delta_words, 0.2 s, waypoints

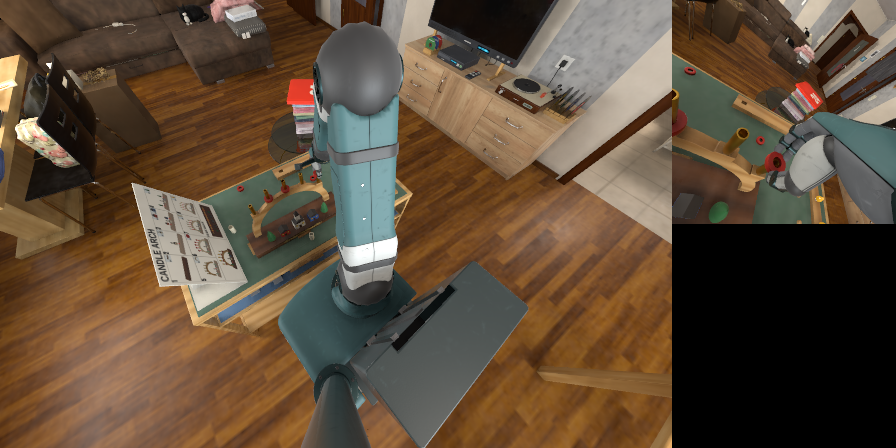R -68 632 588, 1 100 -2, -24 2 97, 25, tips 15 27 124, 24 68 125, 7 66 125. Base. Camera 1624, 0 87 50, 100 0 0

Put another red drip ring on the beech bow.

R down 6 tipaway 0 close 15t500509498i499494499m500495498 B500500499
